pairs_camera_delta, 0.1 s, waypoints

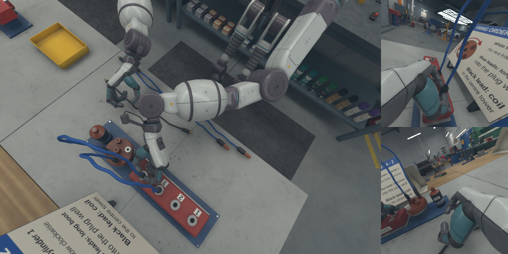R -259 -88 708, 24 91 33, -93 32 -19, 13, tips 24 35 133, 26 82 135, 9 54 93. L -169 173 593, -55 75 36, -77 -63 15, 5, tips 26 -39 133, 27 -75 135, 9 -56 78. Base. Camera 719, 8 -33 -94

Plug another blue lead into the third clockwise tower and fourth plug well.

R: position x=-1 y=+1 z=+0 rotation rx=+0.0 ry=+0.0 rz=+0.0 thumb thumb_x=+0 thumb_y=+0 thumb_z=+0 middle middle_x=+0 middle_y=+0 middle_z=+0 | L: position x=-3 y=+5 z=+11 rotation rx=-0.3 ry=+0.1 rz=-0.1 grip=-5 thumb thumb_x=+1 thumb_y=-20 thumb_z=-9 index index_x=+4 index_y=+19 index_z=-11 middle middle_x=+0 middle_y=+0 middle_z=+0 | base forward=+0 left=+1 turn_left=+0.0
